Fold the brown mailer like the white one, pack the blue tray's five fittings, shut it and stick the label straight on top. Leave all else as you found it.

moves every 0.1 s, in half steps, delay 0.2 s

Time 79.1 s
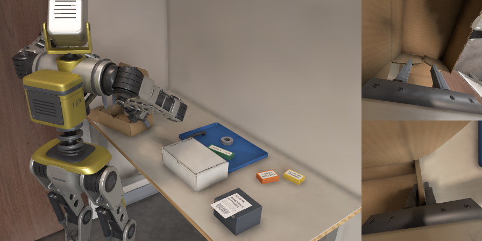C527 R460711646543583536579486440017e495659584 L411698676500600501434501425048e349610660

R523540488490510478539
hold
hold
R517536495503504486500
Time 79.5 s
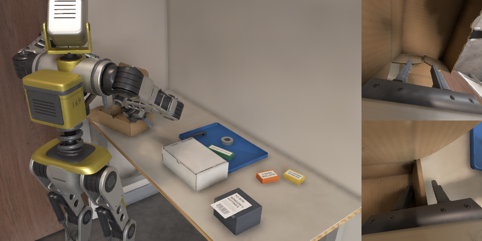C527 R461711645549582529576475441058e492659587 L411698676501600501434501425048e349610660

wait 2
R515534495504504489500
R510520500509504498500
R503504505515504509497
R500490510516504524496
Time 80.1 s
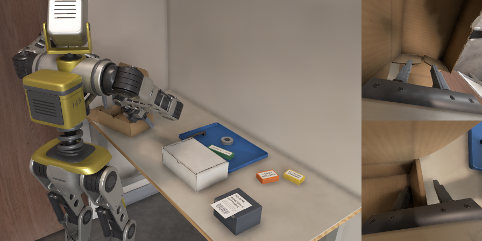C527 R461711645550582528576474440059e491659587 L411698676500600501434501425048e349610660

R497480514514504531500e535490476
R498484512510502520497
hold
R502500502502500500497
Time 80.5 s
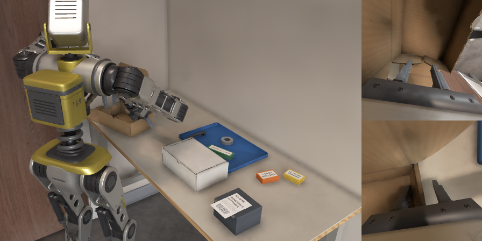C527 R460709647535587534577493437055e497659583 L411698676500600501434501425048e349610660

R502502502500500500500
R502502502500500500497
hold
R500502500500500500497
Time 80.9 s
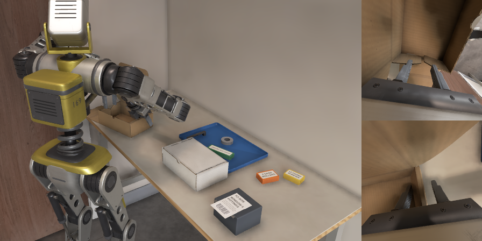C527 R460708647533588535577497437049e498658582 L411698676500600501434501425048e349610660

hold
R502502500498500500497
hold
R500502502500500500497
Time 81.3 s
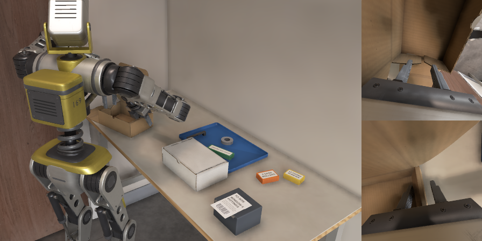C527 R460708647533588536577497437043e498658582 L411698676500600501434501425048e349610660

hold
R498502502502500498495
R491504502509500498500
R485508503515500495490
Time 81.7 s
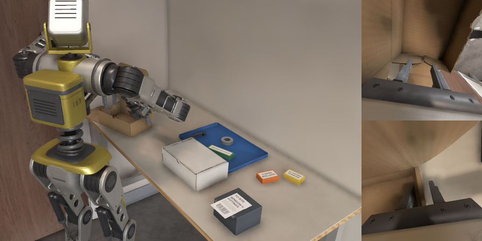C527 R460708647533588535577497437038e498658582 L411698676500600501434501425048e349610660

R494510501513500495500
R506510499507500495500
R509508498503500496500
hold
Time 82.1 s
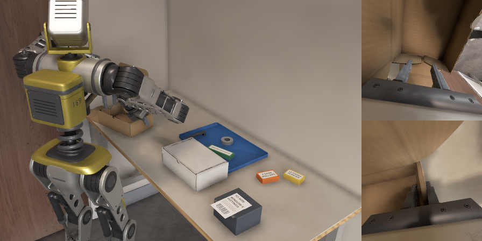C527 R458709648535583543577500436023e497660581 L411698676500600501434501425048e349610660

R502502500
R502502500500500500477
hold
hold
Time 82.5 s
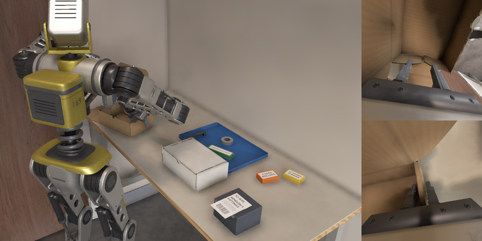C527 R459709647537582544577500437023e497660580 L411698676500600501434501425048e349610660

hold
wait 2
R500516502500500500508
R502528500
R504536499496500497500
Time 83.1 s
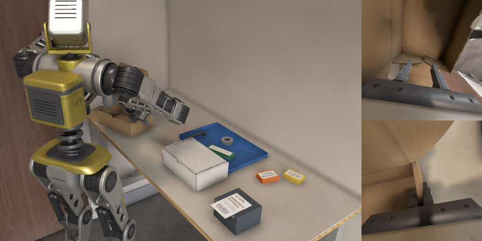C527 R460709647537582544577500436008e497660580 L411698676500600501434501425048e349610660

R505542497493500493500
R509542496491500486500
R514542493484500478508
R516542489481502472500
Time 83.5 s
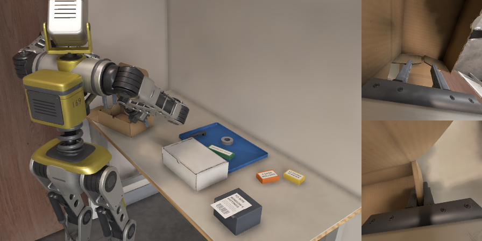C527 R460710647537582543577498436010e497661580 L411698676500600501434501425048e349610660

R521540488480506469508
R523540486478508467508
R524540484478508467508
R524540484483510472508
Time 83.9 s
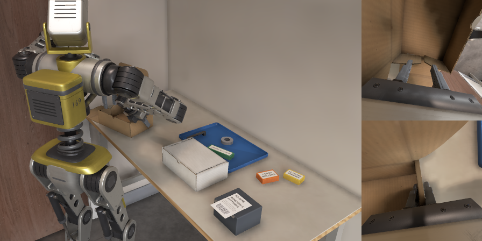C527 R460710647543582538579486440016e495660583 L411698676500600501434501425048e349610660

R521540486488510479508e477506514
R521542486491508482508
hold
R521542488493508484508
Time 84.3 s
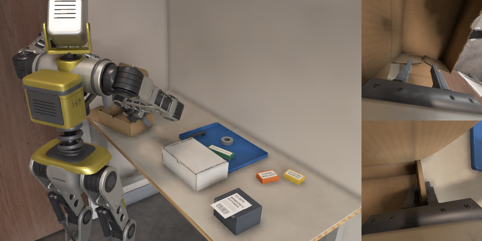C527 R461710646549580533577477440021e492660586 L411698676501600501434501425048e349610660

hold
R519542487495506487500
R519542487495506487508
hold
R519542487496506487529
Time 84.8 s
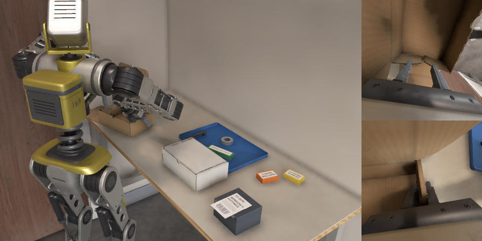C527 R461710646551580532576476440023e491659587 L411698676501600501434501425048e349610660

hold
hold
hold
hold
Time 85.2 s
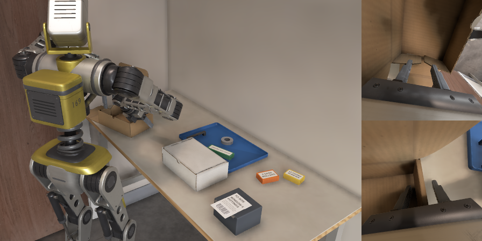C527 R461711645552581529575473440052e491660587 L411698676500600501434501425048e349610660

hold
R513526496506502491500
R510516500507502493497
R508510502509502494500
R506506501507500495497
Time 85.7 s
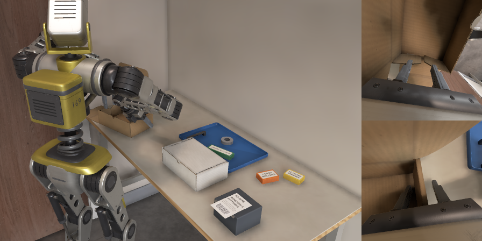C527 R461711645552581527575472440052e490660588 L411698676500600501434501425048e349610660

R506506501
R506508501505500497497
hold
R506510499503500496497
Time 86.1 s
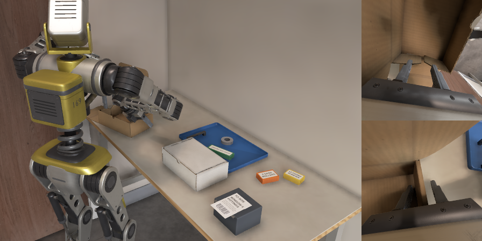C527 R461710646552580530575474439046e491660587 L411698676500600501434501425048e349610660

R509520496499500494500
R514530493498500491497
R516536491496500491500
R516544489496502491497
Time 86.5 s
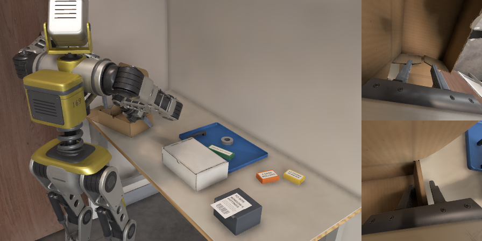C527 R461710646553579530574473439040e490660587 L411698676500600501434501425048e349610660

R519548487
R521552486496502489497
R524552484
R526554483
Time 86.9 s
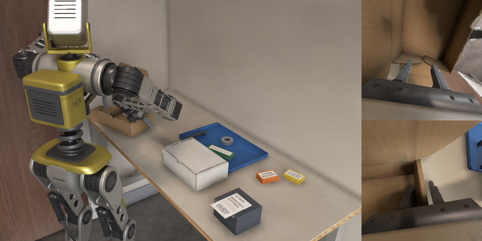C527 R461710646553580530575473440036e490660587 L411698676501600501434501425048e349610660

R501502504500500500500 L501504504500500500500
R504504503
R507504505
hold
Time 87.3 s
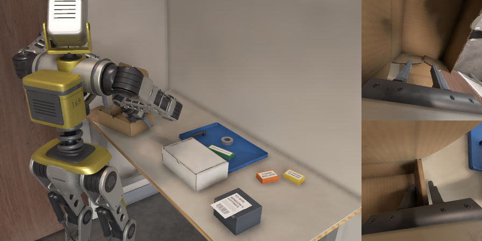C527 R460711646550582528577474441033e491660587 L411698677501600501434501425048e349610660

R504506499501500496500
R502506500506500501467
R500502502516502511500 L496512497498498502500
R499500504523504519505 L493516496497496504500
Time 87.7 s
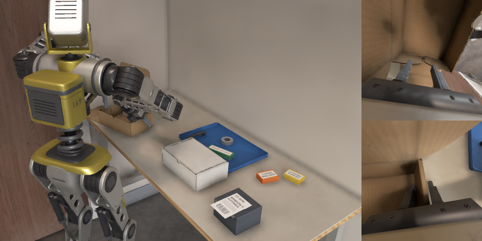C527 R461710646551581529576473441033e490660587 L411698677501600501434502425048e349610660

R497502505525502519500 L490520498495494503500
R497500505522502515500 L488524498
R500504502513502507500
R502508500 L491524496497498504500
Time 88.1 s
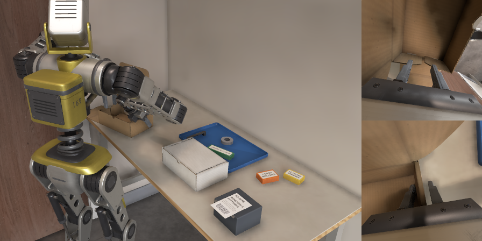C527 R460710647540582540577493437033e495661582 L411698677501600501436501424047e348610660

hold
hold
R502508500500500498467
hold
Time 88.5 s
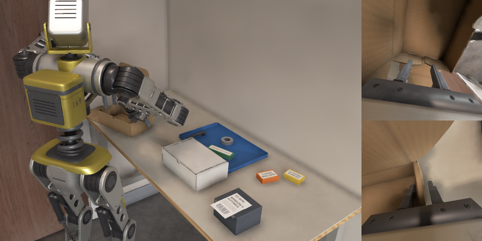C527 R460709647538581544577500436033e496662580 L411698677501600500436501423047e348611660

hold
hold
hold
hold
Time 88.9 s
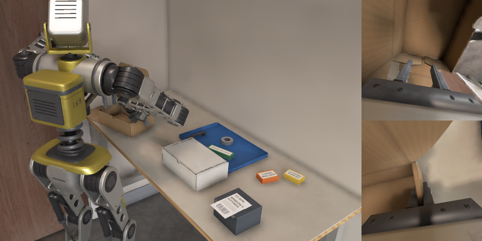C527 R460710647538581544577500436009e496662579 L410698677501600500436501423047e348611660

R504518499500500498508
R505530497501502496500e498502498
R507538497497502493500
R509542494494502491508
R514542493491502484500
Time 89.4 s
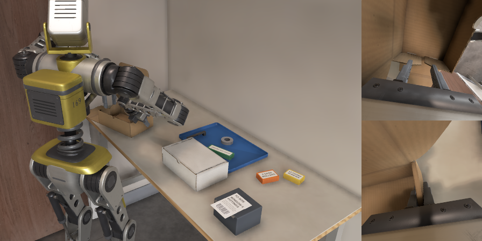C527 R460710647538581544576500435010e497661580 L410698677501600500436501423047e348611660

R518542489486502477500
R521542486484504470500
R524546484482506468508
R529560479482508470508
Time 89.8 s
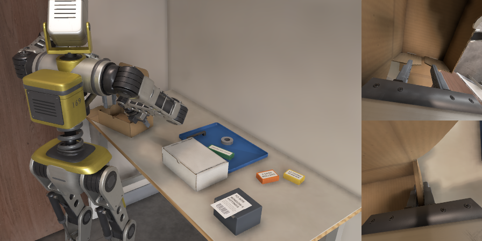C527 R460711647540582541578493438012e496661581 L410698677501600500436501423047e348611660

R531570478485510473508
R501504504500500500508 L501504504500500500500
R501504504500500502508
hold
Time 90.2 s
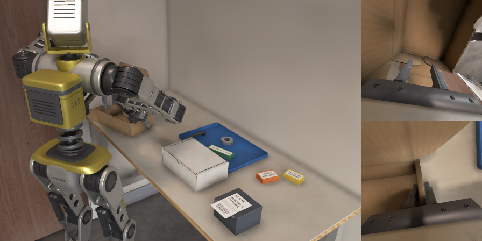C527 R460711647543582538579485441017e494661583 L410698678502600501437501423047e348611660

R504506501501500494508
hold
R502506500501502496504
R498502498498502502500 L494490499498494502500
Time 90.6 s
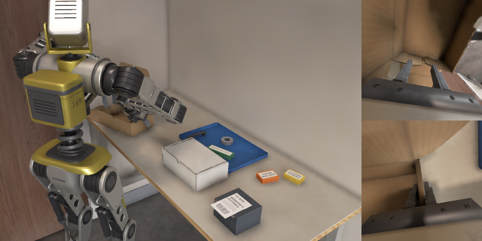C527 R460710647542582539580487441016e494661583 L411698678502600501436502423048e348611660

R493496493492504511511 L482464498498482502495
R490488490486504518500 L462458498500464500500
R490482490486504518500 L438476496500446500495e441474488
R487480491488506520500e506492501 L425492497498436502495
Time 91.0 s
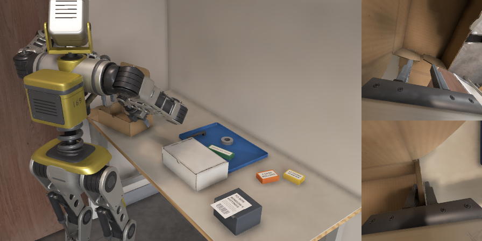C527 R459710646537586536579491439026e495661582 L408693678501600500444501417043e346609660

R485482491487506522500 L425496497498434502495
R491488492493504515500 L445496497498450502495
R497496495497502505495 L476500499498478502495
R500500500500500502500 L496502499500496500495
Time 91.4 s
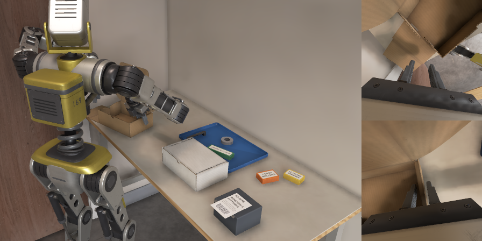C527 R457706644524593527577498437026e496660581 L392690677500600499488500401033e332604657

R500500502500500500495 L500502500500500500495
R500500500500500500495 L500502500500502500495
R500500500500500500495 L502502500500502500495
R500502500500500500495 L502502500500500500495
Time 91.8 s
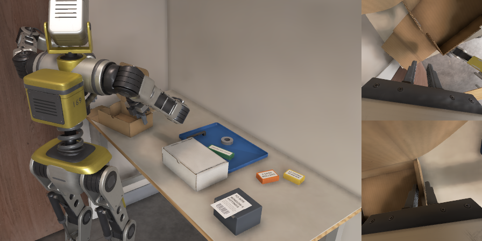C527 R456705644523594526577499436016e497660581 L390690677500600499493499400023e329604656

R500502500500500500496 L500500500500500500495
R500502500500500500497 L500500500500500500495
L500500500500500500495
R500502500500500500497 L500500500500500500496
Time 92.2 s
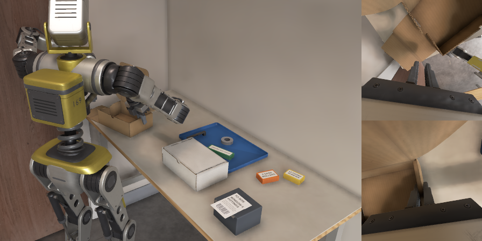C527 R456705644523594526577499436010e497660581 L391690677501600499493499400013e329604656

L500500500500500500497
L500502500500500500497
hold
L500502500500500500497
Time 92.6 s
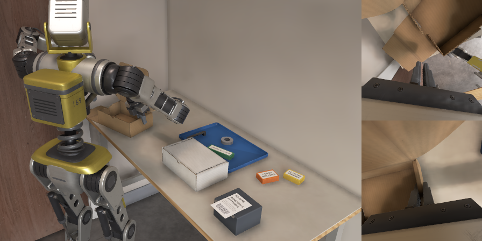C527 R456705644523594526577499436009e497660581 L391690677501600499493499400001e329604656

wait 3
L500500500
L498498498
hold
hold
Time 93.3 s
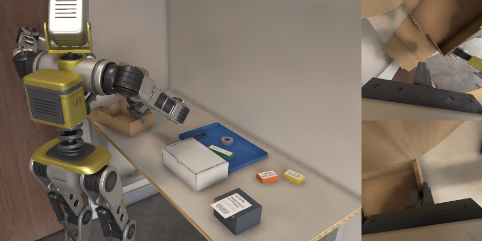C527 R456705644523594526577499436009e497660581 L391690677501600499493499400000e329604656

R500502498
R511502488
R524502474500498500500 L500502500500496502500
R539502457500496500500 L505512497500474502500
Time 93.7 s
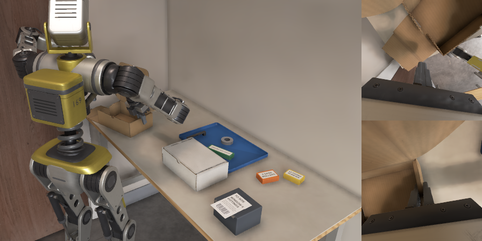C527 R457705644523594527577499436009e497660581 L390690677501600499493499400000e329604656

R548502444498496498500 L509522494500450500500
R553502441498496498500 L510526492500440500500
R553502441500496500500e552478435 L510528492500438500500
R553502439500496500500 L512528492500438500500
